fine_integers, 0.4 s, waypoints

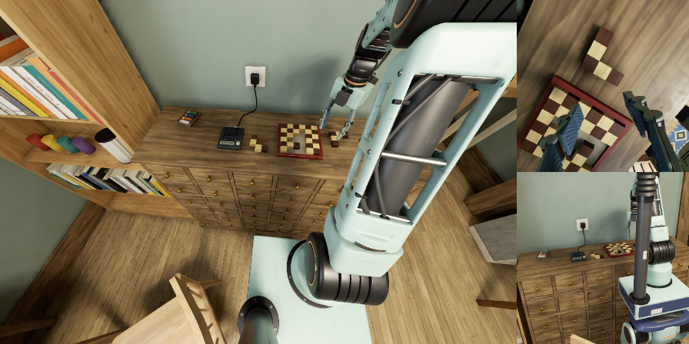R 506 -88 88, 0 0 -100, -67 -74 0, 65. Base. Head 6 57. Camera -11 142 547, 54 5 -84, 10 -100 0
50612,-8751,8789,-29298,11280,75,6507,0,0,0,993,9979

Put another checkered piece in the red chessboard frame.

52936,-12541,6322,-24124,20165,14,6506,-11,-5,1,993,9978
